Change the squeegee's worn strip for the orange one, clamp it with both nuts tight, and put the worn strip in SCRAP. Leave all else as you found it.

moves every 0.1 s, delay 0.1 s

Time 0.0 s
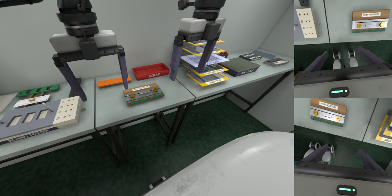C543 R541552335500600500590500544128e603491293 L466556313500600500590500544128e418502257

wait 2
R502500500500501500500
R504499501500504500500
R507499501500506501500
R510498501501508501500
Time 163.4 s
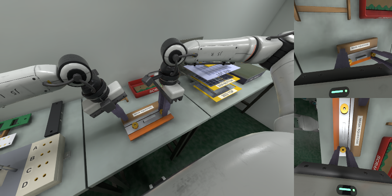C543 R520592319500600500466500594024e594524317 L478593312527595516582468548000e400532255

R499501500500502500500
R500500501500496500500
R500500501500475500500
R500500501500453500500
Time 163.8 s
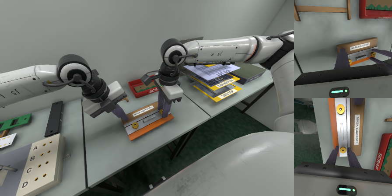C543 R519592319500600500463500593037e594523317 L478593312527595516582468548000e400532255

R500500501500443500500
R500500500500442500500
R500500500500441500500e500501500
R500501501500441500500
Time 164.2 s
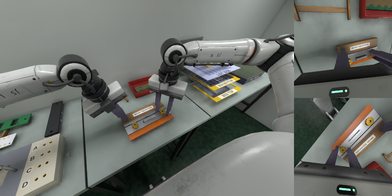C543 R519592319500600500406500535037e594526317 L478593312527595516582468548000e400532255

R500501501500441500500
R500500500500441500500
R500500500500441500500e500501500
R500501501500442500500
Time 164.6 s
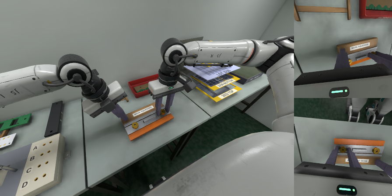C543 R519592319500600500414500449037e594527317 L478592312527595516582468548000e400532255

R500501501500442500500
R500500501500441500500
R500500500500441500500e500500500
R500501500500441500500
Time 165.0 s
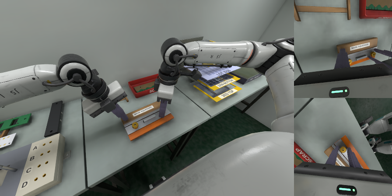C543 R519592319500600501496501400037e595528317 L478593311527595516582468548000e400532255

R500500500500441500500
R500500500499441499500
R499500501500441500500e500501500
R500501500500442500500
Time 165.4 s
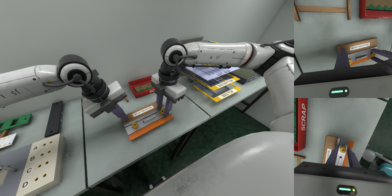C543 R519592319500600500567500426037e594529318 L478593312527595516582468548000e400532255

R500500500500442500500
R500500501500441500500
R500501501500441499500e500501501
R500501500500441499500
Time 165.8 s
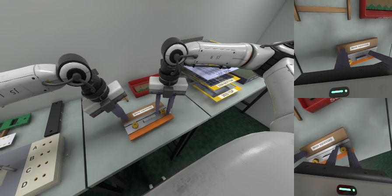C543 R519592319500600500599500516037e594530318 L478592311527595516582468548000e400532255

R499500500500441500500
R500501501500441500500
R500500501500441500500e500500500
R500500500500446500483
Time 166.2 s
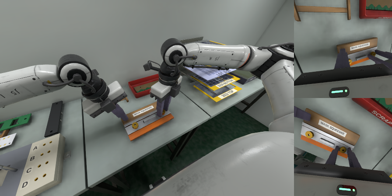C543 R519592319500600500550500587037e594531318 L478593311527595516582468548000e400532255

R500500500500466500500
hold
R500501501500498500500
hold
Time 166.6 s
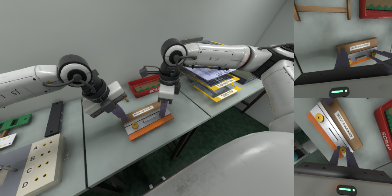C543 R519592319500600500521500598026e594532318 L478593312527595516582468548000e400532255

hold
R500501501500525500500
R500501501500550500500
R500501501500558500500e501496499
R500501500500558500500 Le500500500
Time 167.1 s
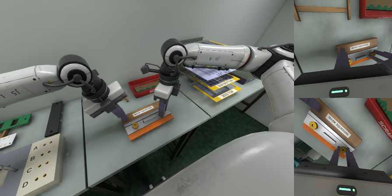C543 R519592319500600500564500577025e594531318 L478593312527595516582468548000e400532255

R500501500500559500500
R500501500500559500500
R500501500500559500500
R500501500500559500500
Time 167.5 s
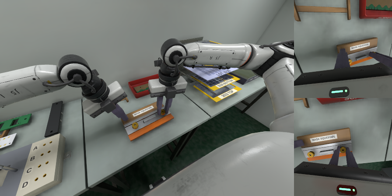C543 R519592319500600500599500511024e594530318 L478593312527595516582468548000e400531255

R499501500500559500500e500497500
R499501500500559500500
R499501500500559501500
R499501500500558501500e500496499
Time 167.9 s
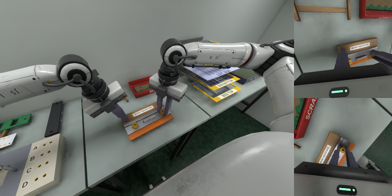C543 R519592319501600500571500430024e594529318 L478593312527595516582468548000e400531255

R499501500500558501500
R499501501500559500500
R499501501500559500500
R499501501500559501500e502495498
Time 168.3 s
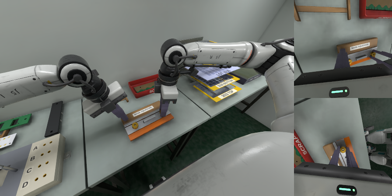C543 R519592319501600500491500400025e594528318 L478593312527595516582468548000e400531255

R499501501500559501500
R499501501500559500500
R499501501500559500500
R499501501500559500500
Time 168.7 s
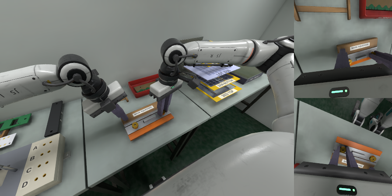C543 R519592319500600500417500444024e594527317 L478592312527595516582468548000e400531255

R499501501501559500500e501494499
R499501501501559500500
R499501501500559500500
R500501501500559500500
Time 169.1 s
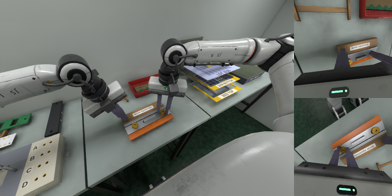C543 R519592319500600500404500529025e594525317 L478593312527595516582468548000e400531255

R500501501500559500500e500495499
R500500501500555500513
R500500501500534500500
R500500501500512500500
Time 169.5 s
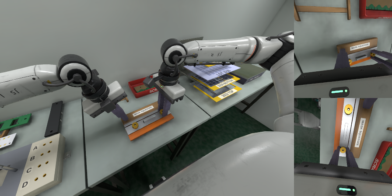C543 R519592319500600500460500592024e594524317 L478593312527595516582468548000e400531255

hold
hold
hold
R500501500500496500500
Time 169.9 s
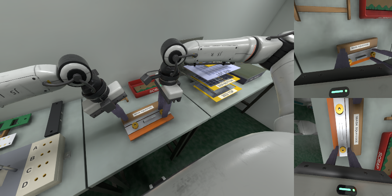C543 R519592319500600500470500595037e594524317 L478593312527595516582468548000e400531255

R500501500500476500500
R500501500500453500500
R500500500500443500500
R499500501500442500500e501500500
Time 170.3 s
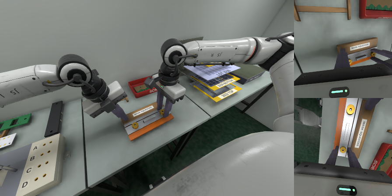C543 R519592319500600500438500579037e594525317 L478593312527595516582468548000e400531255

R500501501500441500500
R500500500500441500500
R500500500500441500500
R500500501500441500500
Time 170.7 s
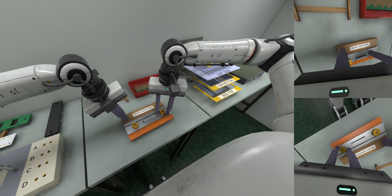C543 R519592319500600500400500502037e595526317 L478593312527595516582468548000e400531255

R500501501500441500500e500501500
R500501500500441500500
R499500500500441500500
R500500501500442500500
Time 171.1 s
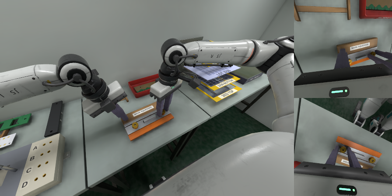C543 R519592319500600500444500417037e594528317 L478592312527595516582468548000e400531255

R500500501500442500500e501501500
R500501500500441500500
R500501500500441500500
R500501500500441499500
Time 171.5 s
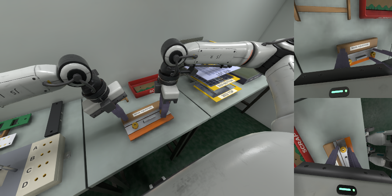C543 R519592319500600500518501402037e595528317 L478593312527595516582468548000e400531255

R500500500500441500500e499500500
R500500500500441500500
R500500501500442500500
R500501501500442499500
